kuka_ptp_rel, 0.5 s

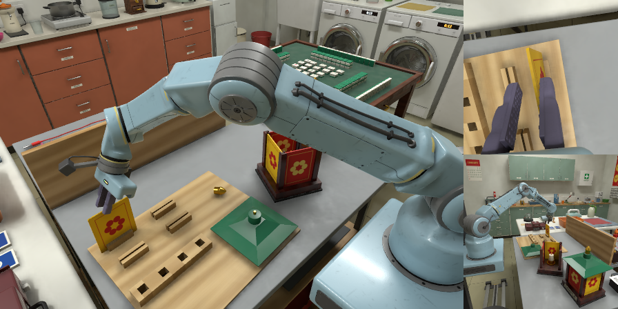R joints -42 60 -23 68 44 63 64, 615 432 152, 0 50 -87, 100 7 4, 20. Torso joints 584. Base. Camera 32 543 665, 60 -53 -60, -67 -74 -2

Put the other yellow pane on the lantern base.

PTP_REL {A1 0.63, A2 1.80, A3 1.73, A4 1.38, A5 2.97, A6 -3.32, A7 -2.16}
